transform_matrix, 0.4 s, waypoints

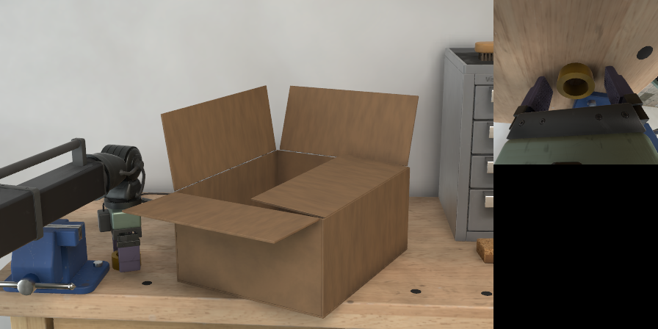R 770 -194 20, 0 0 -100, -92 -38 0, 88. Camera -601 -600 569, 96 12 -26, 12 -99 -2
matrix: 0.380 -0.925 -0.003 0.770 -0.925 -0.380 -0.001 -0.194 0.000 0.003 -1.000 0.020; gripper: 0.088

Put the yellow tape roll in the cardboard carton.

matrix: 0.381 -0.925 -0.002 0.770 -0.925 -0.381 -0.001 -0.194 0.000 0.003 -1.000 0.021; gripper: 0.030
